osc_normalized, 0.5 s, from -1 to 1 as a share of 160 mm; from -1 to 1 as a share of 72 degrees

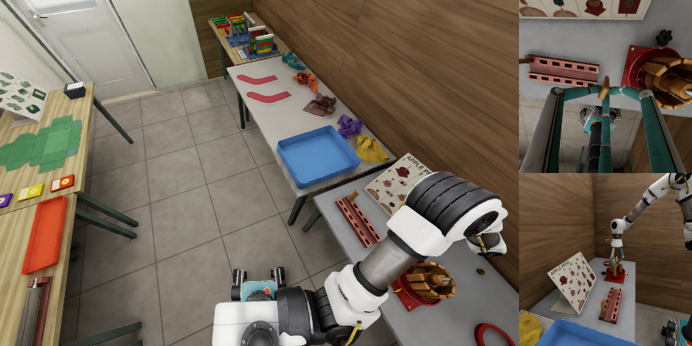R 269 -649 214, 0 0 -100, -100 3 0, 6, tips 0 -15 199, 5 4 197, -6 4 198. Base. Camera 117 -12 1047, 52 -1 -85, -3 -100 -1

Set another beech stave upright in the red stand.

[-0.461, -0.278, -0.072, 0.006, 0.002, 0.230, 1.00, 0.000, 0.000, 0.000, 0.000, 0.000, 0.000, 0.000, 0.000, 0.000, 0.000, 0.000, 0.000]
